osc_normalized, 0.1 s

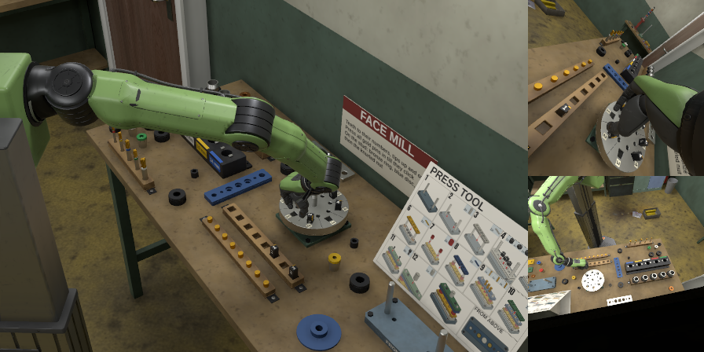R 255 -606 926, 15 -10 -98, 73 68 4, 14, tips 15 26 124, 15 68 126, 6 43 74, -10 40 66. Base. Camera -1044 -579 2063, 78 3 -62, 4 -100 -1

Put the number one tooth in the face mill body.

[-0.094, 0.081, -0.037, 0.054, 0.034, 0.034, 0.70, 0.000, 0.000, 0.000, 0.000, 0.000, 0.000, 0.000, 0.000, 0.000, 0.000, 0.000, 0.000, 0.000, 0.000, 0.000]
